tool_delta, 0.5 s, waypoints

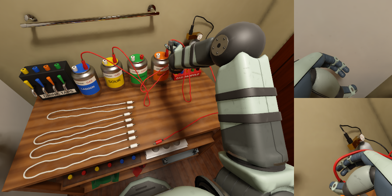R 121 325 652, -52 9 85, 86 0 52, 23, tips 13 22 105, 20 57 105, 5 57 105, -8 34 56. L -607 407 215, -32 41 86, 89 -18 42, 27, tips 13 -20 104, 20 -59 105, 5 -59 106, -8 -34 55. Base. Head -16 50. Camera 582, 0 77 64, 100 0 0

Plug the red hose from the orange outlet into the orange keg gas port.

R501500500500500500489t500506500i500494500m500495500r500500500 L500500500500500500501t499501500i500500500m500499499r500500500
